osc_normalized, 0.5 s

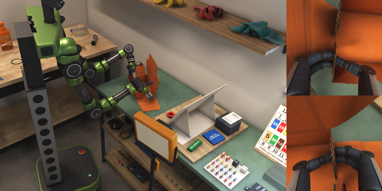R 671 -103 12, 60 -8 -79, -13 -99 0, 0, tips 0 -7 127, 12 8 129, -12 8 130. L 614 128 42, 10 -1 -99, -13 -99 0, 0, tips 0 7 128, 12 -7 130, -12 -7 129. Base. Camera -150 -1681 1315, 35 73 -59, 92 -40 5

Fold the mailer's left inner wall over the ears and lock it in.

[0.000, 0.000, 0.000, 0.000, 0.000, 0.000, 1.00, 0.000, 0.000, 0.000, 0.000, 0.000, 0.000, 0.000, 0.000, 0.000, 0.068, -0.013, -0.067, 0.023, 0.229, -0.008, 1.00, 0.000, 0.006, 0.006, 0.000, 0.000, 0.000, 0.000, 0.000, 0.000, 0.000, 0.000, 0.000]
